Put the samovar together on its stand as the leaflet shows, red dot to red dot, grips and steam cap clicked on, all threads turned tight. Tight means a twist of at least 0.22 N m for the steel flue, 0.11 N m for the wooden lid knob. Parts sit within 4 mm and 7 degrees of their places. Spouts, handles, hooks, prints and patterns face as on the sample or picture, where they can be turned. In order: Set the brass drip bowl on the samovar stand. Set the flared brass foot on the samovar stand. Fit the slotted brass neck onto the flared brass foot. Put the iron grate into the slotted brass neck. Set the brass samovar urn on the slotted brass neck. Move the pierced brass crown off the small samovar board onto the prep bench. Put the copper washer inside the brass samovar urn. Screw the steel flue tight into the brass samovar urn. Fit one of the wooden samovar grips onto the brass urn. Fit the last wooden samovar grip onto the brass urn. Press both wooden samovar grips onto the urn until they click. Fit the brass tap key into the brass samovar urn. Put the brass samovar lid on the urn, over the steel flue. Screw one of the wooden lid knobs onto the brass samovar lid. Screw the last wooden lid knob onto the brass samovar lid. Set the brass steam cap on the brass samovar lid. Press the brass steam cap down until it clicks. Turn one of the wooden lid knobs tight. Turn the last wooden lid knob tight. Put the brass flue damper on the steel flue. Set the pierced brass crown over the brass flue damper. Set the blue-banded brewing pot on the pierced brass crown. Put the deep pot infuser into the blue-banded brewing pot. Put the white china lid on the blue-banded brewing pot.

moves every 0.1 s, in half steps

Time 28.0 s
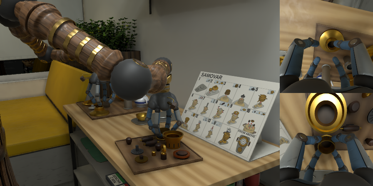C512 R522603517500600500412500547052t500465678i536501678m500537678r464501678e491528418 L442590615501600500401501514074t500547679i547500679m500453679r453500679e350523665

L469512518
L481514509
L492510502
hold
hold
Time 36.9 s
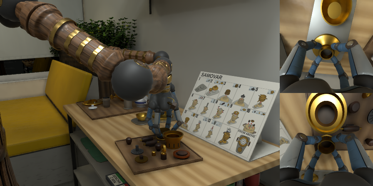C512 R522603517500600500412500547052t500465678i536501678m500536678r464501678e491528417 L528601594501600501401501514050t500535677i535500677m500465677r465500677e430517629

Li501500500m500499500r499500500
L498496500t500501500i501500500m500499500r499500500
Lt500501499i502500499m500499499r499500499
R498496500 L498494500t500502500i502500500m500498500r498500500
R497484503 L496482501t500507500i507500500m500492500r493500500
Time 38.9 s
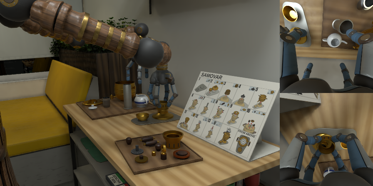C512 R527589582499600499412500547052t500465678i536501678m500536678r464501678e505515481 L504563636501600501403501524172t500596679i595500679m500405679r405500679e402501661

R505496556e489486564 L448490584500504500500e449494527
R504504542e488490552 L448490584500506500500e448492525
R502508526 L448490584500506502500e454492521
R501510512 L448490584500504502500e455492519
R500506502 L450490584500504502500e457492516
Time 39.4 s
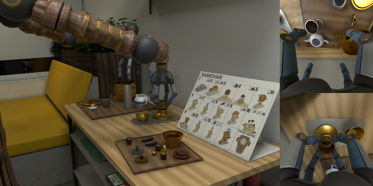C512 R528590594500600499412500547052t500465678i536501678m500536678r464501678e503512493 L489561664501600500404501529172t500596679i595500679m500404679r404500679e385500669

L449492582500504500500e459492516
R499498496 L449498582500504500500e460494514
L449506582e465496510
L453514573502502501500e473498506
L461524561502502501500
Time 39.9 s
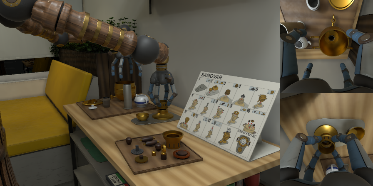C512 R528591594500600500412500547052t500465678i536501678m500536678r464501678e503513492 L477562685500600500405500532172t500596679i595500679m500404679r404500679e372498673

L473532543500502500500
L482538527
L491534512
L495524503
Rt500513494r519502492 L498510499
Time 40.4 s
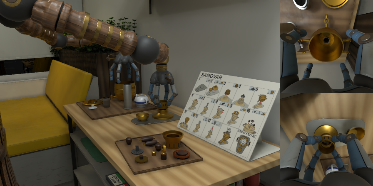C512 R528591594500600500412500547052t500465678i536501678m500536678r464501678e503513492 L472572692500600499406500533172t500596679i595500679m500404679r404500679e369503672

hold
hold
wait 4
L501496494
hold
hold
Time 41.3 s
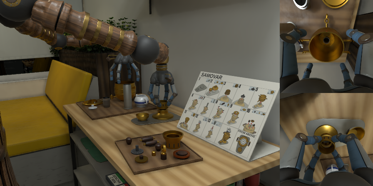C512 R528591594500600500412500547052t500465678i536501678m500536678r464501678e503513492 L472572692500600500406500533172t500596679i595500679m500404679r404500679e369503672

L499498496
hold
L499498496
R499502496 L499508496502502500500
R501508496 L499522496
R501512498 L497536497e511514493
R500512498 L497546497e511516493
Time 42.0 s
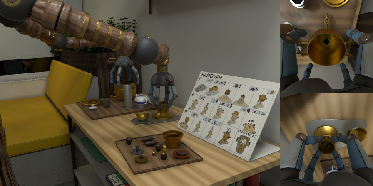C512 R529593594500600500412500547052t500465678i536501678m500536678r464501678e502513493 L472578692500600500406500534172t500596679i596500679m500404679r404500679e369505671

R500512498 L499546496
R499510496 L499542496
R497504497 L499534496
L498526499t500497500i499500500m500501500r503500500
L500516498t500491500i493500500m500506500r508500500
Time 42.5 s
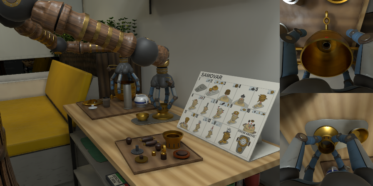C512 R528595594500600500412500547052t500465678i536501678m500536678r464501678e502514493 L472588692500600500406500534172t500596679i595500679m500404679r405500679e370510669

L499508496t500488500i489500500m500511500r512500500
Li489500500m500511500r512500500
Lt500494500i489500500m500511500r505500500
L500496498t500496500i496500500m500504500r500500501
Lt500501500i496500499m500499499
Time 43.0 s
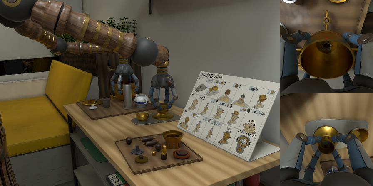C512 R528595594500600500412500547052t500465678i536501678m500536678r464501678e502514493 L472590692500600500406500534148t500584679i582500679m500416679r414500679e370511669

Lt500496501i485500500m500515500r518499500
Lt500482500i467500497m500535497r537500497
Lt500469498i451500491m500550492r552500491
Lt500470497i451499491m499548492r551499491
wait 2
Lt500472498i454499492m499545493r549499492
Lt500474498i456499493m499543493r547499493
Rt500511495i485502494m500481491r515502494 Lt500477499i460499494m499539495r543499494
R500498498t500504498i494501498m500493497r506501498 Lt500478499i461499495m498538495r542499495
R500496498t500499500i501500500m500501500r499500500 Lt500479499i462499495m498537496r541499495
Rt500499500i501500500r499500500 Lm498536496r540500495
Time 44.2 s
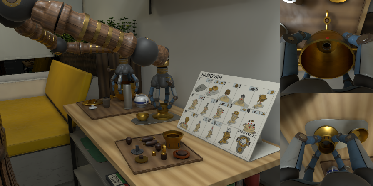C512 R528595594500600500412500547056t500463678i538501678m500538678r462501678e502514493 L473590692500600500406500534143t500582679i580501679m501420679r417501679e370511669

Rt500498500i501500500m500501500r499500500
Rt500498500i502500500m500502500r498500500 Li463499495
R499496496t500495500i505500500m500505500r495500500
R499482496t500492500i509500500m500508500r491500500
R497466495t500493500i507499500r493499500
R494450483
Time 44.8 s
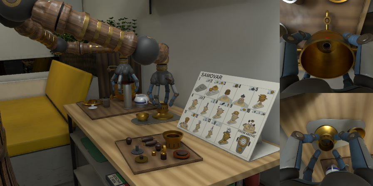C512 R528590593500600500412500547072t500454678i546500678m500546679r454500678e502513492 L472590692500600500406500534143t500582679i580501679m501420679r417501679e370511669

R490442467t500502500i498499500m500498500r502499500
R481456439t500508500i492500500m500491500r508500500e519494440
R473478410500500500500t500511500i489500500m500489500r511500500
R469494396t500511500i489500500m500489500r511500500
R467504395t500511500i489500500m500488500r512500500
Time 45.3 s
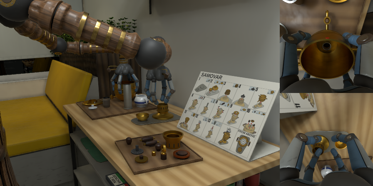C512 R522582573501600501412501547049t500466679i535500679m500535679r465500679e506515471 L472590692500600500406500534143t500582679i580501679m501420679r417501679e370511669

R465510397t500511500i489500500m500488500r512500500
R467512395t500501499i498500499m500497499r503500499e490524408
R467514395t500506497i490500496m500490496r510500496e486520407
R467514395t500503500i497500500m500497500r503500500e480520408
R467514397t500502501e474520409
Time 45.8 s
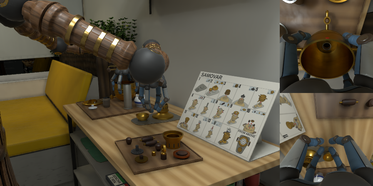C512 R513585547501600501412501547028t500476677i524500677m500524677r476500677e502522443 L472590692500600500406500534143t500582679i580501679m501420679r417501679e370511669

R467512397t500500502i500500502e470518408
R467512395t500504498i494500497m500493497r507500497e466516407
R467514395t500501500i500500501m500499500r500500501e461512406
R467514397t500503499i496500498m500495498r505500498e457508407
R467512397t500506497i490500495m500490495r510500495e454504408
